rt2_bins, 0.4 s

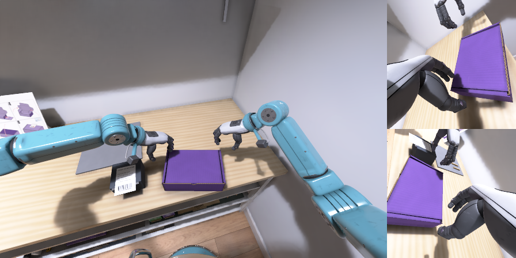R 491 -132 965, 0 0 -100, 47 88 0, 50, tips 15 14 124, 21 79 125, 4 80 125. L 462 127 944, -1 0 -100, -64 77 0, 60, tips 15 -9 124, 21 -84 125, 4 -85 125. Base. Head 0 46. Camera 134 0 1428, 69 0 -72, 0 -100 0

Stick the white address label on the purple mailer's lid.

0 128 128 128 128 128 128 123 128 128 128 128 128 128 128 128 128 128 128 128 128 128 128 95 128 128 128 128 128 128 128 128 128 75 128 128 128 128
